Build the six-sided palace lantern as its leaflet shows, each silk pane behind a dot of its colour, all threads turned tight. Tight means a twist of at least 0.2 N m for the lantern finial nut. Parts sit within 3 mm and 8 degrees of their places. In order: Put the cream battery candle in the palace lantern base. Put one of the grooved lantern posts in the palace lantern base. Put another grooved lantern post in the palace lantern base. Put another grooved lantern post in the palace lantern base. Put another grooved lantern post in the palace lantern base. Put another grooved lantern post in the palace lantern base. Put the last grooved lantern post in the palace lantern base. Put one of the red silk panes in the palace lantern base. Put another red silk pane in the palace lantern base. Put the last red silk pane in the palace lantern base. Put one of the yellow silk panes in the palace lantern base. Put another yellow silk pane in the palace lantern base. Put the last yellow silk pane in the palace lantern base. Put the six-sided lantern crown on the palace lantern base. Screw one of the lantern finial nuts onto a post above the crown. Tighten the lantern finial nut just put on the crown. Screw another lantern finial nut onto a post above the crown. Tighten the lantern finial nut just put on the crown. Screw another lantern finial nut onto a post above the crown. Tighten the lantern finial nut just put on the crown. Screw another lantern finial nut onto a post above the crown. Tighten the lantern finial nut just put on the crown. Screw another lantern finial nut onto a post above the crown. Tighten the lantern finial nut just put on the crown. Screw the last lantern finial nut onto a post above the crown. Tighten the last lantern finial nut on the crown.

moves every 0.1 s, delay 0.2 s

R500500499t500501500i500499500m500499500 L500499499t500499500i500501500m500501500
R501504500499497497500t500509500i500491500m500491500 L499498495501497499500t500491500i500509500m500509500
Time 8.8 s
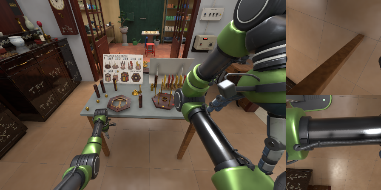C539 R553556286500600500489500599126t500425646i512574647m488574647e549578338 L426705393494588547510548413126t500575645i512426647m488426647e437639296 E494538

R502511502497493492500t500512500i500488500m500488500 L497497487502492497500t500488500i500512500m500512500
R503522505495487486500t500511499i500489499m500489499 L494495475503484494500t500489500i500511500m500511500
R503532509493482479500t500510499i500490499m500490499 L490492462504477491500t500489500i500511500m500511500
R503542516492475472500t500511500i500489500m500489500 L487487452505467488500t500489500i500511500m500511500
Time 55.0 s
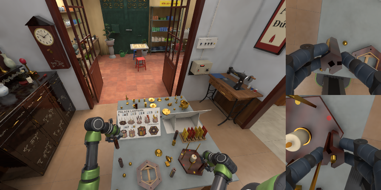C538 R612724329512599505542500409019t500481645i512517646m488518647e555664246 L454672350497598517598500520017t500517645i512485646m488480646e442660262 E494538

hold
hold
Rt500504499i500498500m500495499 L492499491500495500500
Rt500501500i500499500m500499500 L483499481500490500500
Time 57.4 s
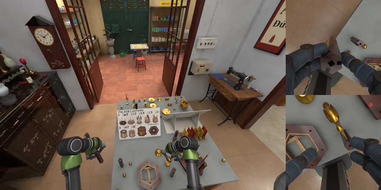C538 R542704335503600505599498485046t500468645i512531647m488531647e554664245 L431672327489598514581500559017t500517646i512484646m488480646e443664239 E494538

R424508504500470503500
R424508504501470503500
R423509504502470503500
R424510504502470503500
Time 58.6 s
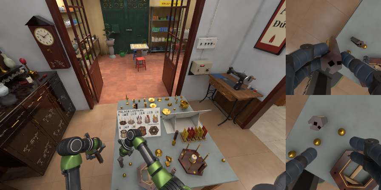C538 R467713340489599509566500575046t500468645i512531647m488531647e534657275 L432672327489598514581500559017t500517646i512484646m488480646e443664238 E494538

R491516499501496502500
hold
hold
hold
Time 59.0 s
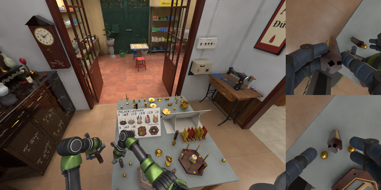C538 R457719340486599510557500582046t500468645i512531647m488531647e527653281 L432672327489598514581500559017t500517646i512484646m488480646e443664238 E494538

hold
hold
hold
hold
R502500499
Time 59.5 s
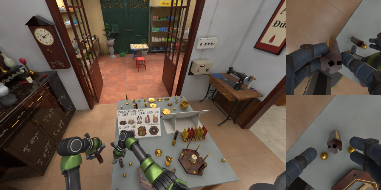C538 R457719340486598510557500582046t500468645i512531647m488531647e527653281 L432672327490598514581500559017t500517646i512484646m488480646e443664238 E494538

hold
hold
hold
R501507500t500504500i500496500m500495499
R501515500t500505500i500495500
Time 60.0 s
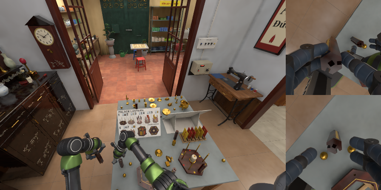C538 R457720340485598510557500582046t500468645i512531647m488531647e527653281 L432672327489598514581500559017t500517646i512484646m488480646e443664238 E494538

R501522500m500495500
R501523499t500503499i500497499m500497499
R501522499t500501500i500499500m500499500
R501518499t500504499i500497499m500497499
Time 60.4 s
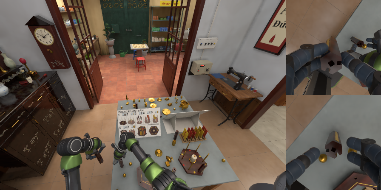C538 R457725340486598510557500582037t500473645i512526647m488526647e526652282 L432672327489598514581500559017t500517646i512484646m488480646e443664238 E494538

R501511499t500499500i500501500m500501500
Rt500499501i500500501m500500501
Ri500501501m500501501
hold
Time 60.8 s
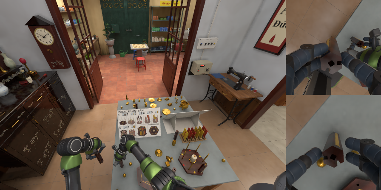C538 R457731340486598510557500582034t500474645i512525646m488525646e525651283 L432672327489598514581500559017t500517646i512484646m488480646e443664238 E494538

hold
Rt500505500i500495500m500495500
Rt500506500i500494500
Rt500506500i500494500m500495500
Rt500506500i500494500m500494500
Rt500506500i500494500m500495500
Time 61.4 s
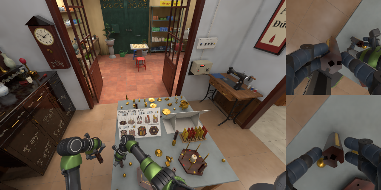C538 R457731340485598510557500582029t500477646i512522647m488522647e525651283 L432672327489598514581500559017t500517646i512484646m488480646e443664238 E494538

Rt500501500i500494500m500499500
Rt500504499i500497499m500497499
R501500499t500509496i500495497m500493497
Rt500513495i500494497m500489497
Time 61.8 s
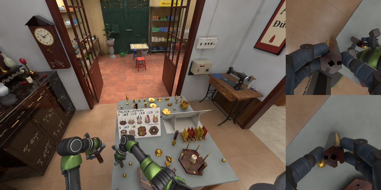C538 R457731340485598510557500582021t500480646i512517647m488520647e525651283 L432672327489598514581500559017t500517646i512484646m488480646e443664238 E494538

Rt500510496i500496498m500491497
hold
Rt500508497
Rm500490497
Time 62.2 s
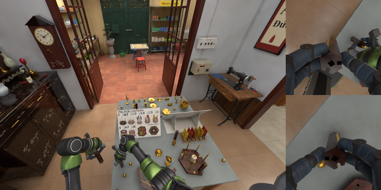C538 R457731340486598510557500582018t500483645i512515646m488519647e525651283 L432672327489598514581500559017t500517646i512484646m488480646e443664238 E494538

hold
Lt500492497i500503498m500510497
hold
R501497499
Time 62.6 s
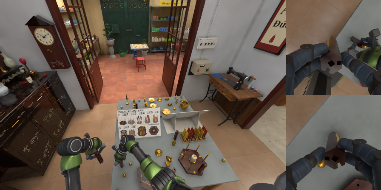C538 R457731340486598510557500582018t500483645i512515646m488519647e525651283 L432672327489598514581500559017t500517646i512484646m488480646e443664238 E494538

R501489499
R501477499
R501462499
R501450499
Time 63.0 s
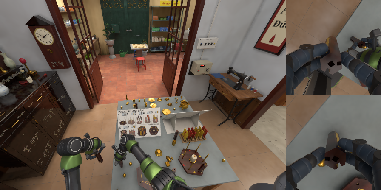C538 R457730340486598510557500582018t500483645i512515646m488519647e526651283 L432672327490598514581500559017t500516646i512484646m488480646e443664238 E494538

R505441500500502499500
R512437501499504499500t500509497i500495499m500489496
R528441503498509499500t500510496i500494498m500488495
R545449503497515499500t500512496i500493498m500487495
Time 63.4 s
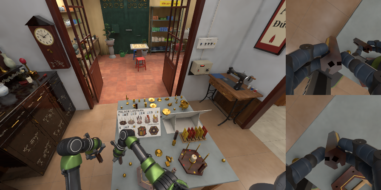C538 R459709341486598510558500581018t500483645i512515646m488519647e528654280 L432672327490598514581500559017t500516646i512484646m488480646e443664238 E494538

R560460504497520498500
R568467504497523498500i500494498
R572473504498525499500
R573476504498526499500
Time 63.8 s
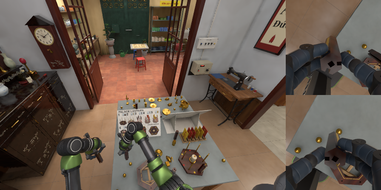C538 R476694342490599510574501567017t500483645i512515646m488519646e537658275 L432672327490598514581500559017t500516646i512484646m488480646e443664238 E494538

R574479504499527499500
R575481504499527499500
R575482504499527500500
R575483503499527500500
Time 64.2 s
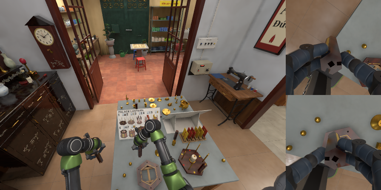C538 R498687344493599511589502545017t500483645i512515646m488519646e544660270 L431672327490598514581500559017t500516646i512484646m488480646e443664238 E494538

R575484503500528500500
R576485502500528499500
R576487503500528499500
R576489502500527499500
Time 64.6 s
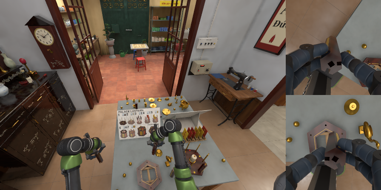C538 R527680345496599512600503509017t500483645i512515646m488519646e553663263 L431672327490598514581500559017t500516646i512484646m488480646e443664239 E494538

R576491502500527499500
R576493501500527498500
R577496501500527498500
R577498501500527498500
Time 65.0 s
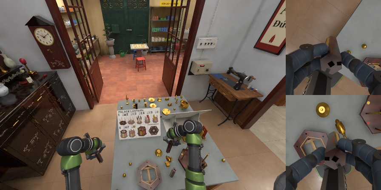C538 R550677346500599512598503481017t500483645i512515646m488519646e556663261 L431672327489598514581500559017t500516646i512484646m488480646e443664239 E494538

R577500500500527498500
R577501500501527498500
R578503499501527498500
R577504499501527498500 Li500502500
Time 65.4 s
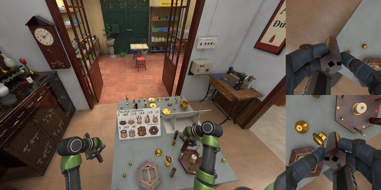C538 R580676347505599511585501447017t500483645i512515646m488519646e561663262 L431672327489598514581500559017t500516646i512484646m488480646e442664239 E494538

R577504499501527497500
R576505499501526497500
R574508499502525497500
R567512499502523497500
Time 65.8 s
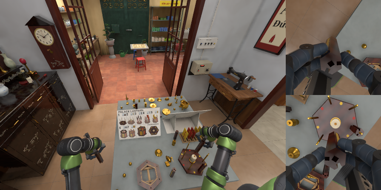C538 R606678347511599510564501423017t500483645i512515646m488519646e568661265 L431672327489598514581500559017t500516646i512484646m488480646e442664239 E494538

R547518498501516497500
R526521498501509498500
R510517499
hold
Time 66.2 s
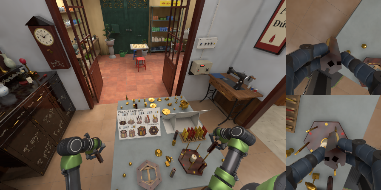C538 R624683346514599508547501412017t500483645i512515646m488519646e572660266 L431672327489598514581500559017t500516646i512484646m488480646e442664239 E494538

R500502499
R499500498500500499500
hold
hold
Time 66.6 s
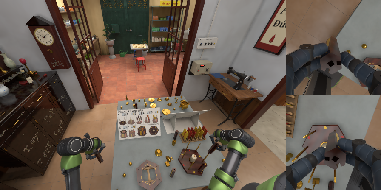C538 R626686346515598509546501411017t500483645i512515646m488519646e572660265 L431672327489598514581500559017t500516646i512484646m488480646e442664239 E494538

hold
hold
R499498499
R498498499
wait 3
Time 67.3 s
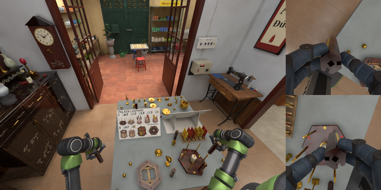C538 R625685346516598508546500411017t500483645i512515646m488519646e571661265 L431672327489598514581500559017t500516646i512484646m488480646e442664239 E494538

R500500500499498501500
R500500500497495501500
R500502501497494501500
R500503501497495501500t500511496i500495498m500486495
hold
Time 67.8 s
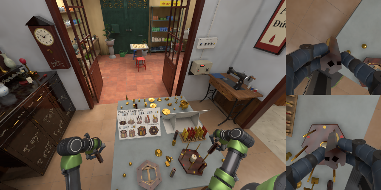C538 R625686347515599507549499413017t500483645i512515646m488519646e573660267 L431672327489598514581500559017t500516646i512484646m488480646e442664239 E494538

hold
hold
hold
R499500499
